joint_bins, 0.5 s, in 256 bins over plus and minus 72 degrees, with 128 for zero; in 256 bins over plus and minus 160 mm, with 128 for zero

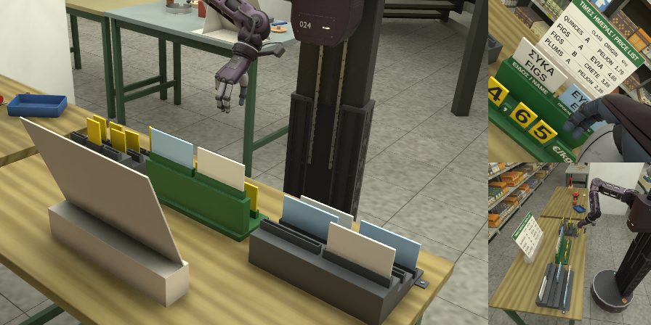R joints 105 28 -121 121 51 -74 114, 477 -60 226, 0 0 -100, 98 -17 0, 49, tips 13 9 105, 20 69 105, 6 70 106, -9 34 55, -18 33 50. Torso joints 802. Base. Camera 1605 559 731, -79 -41 -46, -48 88 4

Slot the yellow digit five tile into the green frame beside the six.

done
